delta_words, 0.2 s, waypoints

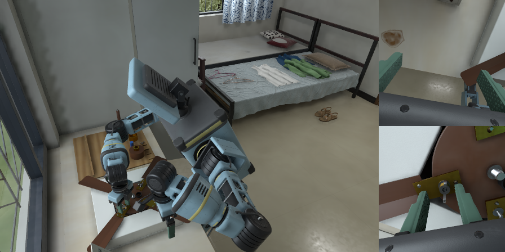R -287 984 772, -1 100 0, 43 0 90, 38. L -79 783 561, 0 100 0, -39 0 92, 110. Base. Camera 1089, 0 58 82, 100 0 0

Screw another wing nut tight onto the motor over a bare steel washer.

R right 8 up 1 near 15 tipaway 0 L right 0 B500500500
